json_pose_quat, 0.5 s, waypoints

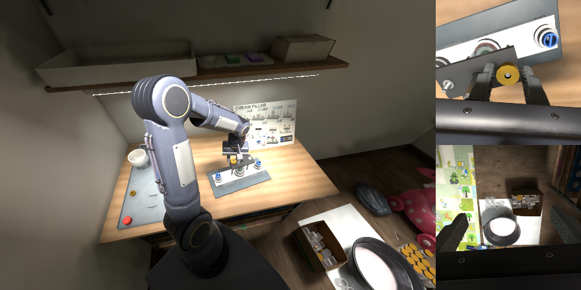R 326 -345 342, 0 0 -100, 47 88 0, 110. L 390 286 175, 0 0 -100, -66 75 0, 36. Base. Head 43 47. Camera 30 54 749, 50 46 -73, 68 -73 0
{"right": {"position": [0.326, -0.345, 0.342], "rotation": [0.002, -0.244, -0.970, 0.002], "gripper": 0.110}, "left": {"position": [0.390, 0.286, 0.175], "rotation": [0.000, 0.352, -0.936, 0.000], "gripper": 0.036}, "base": [0.000, 0.000, 0.000], "head": [0.750, 0.824]}

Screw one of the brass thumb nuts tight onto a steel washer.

{"right": {"position": [0.326, -0.345, 0.341]}, "left": {"position": [0.391, 0.286, 0.176], "rotation": [0.002, 0.800, -0.600, -0.001]}}
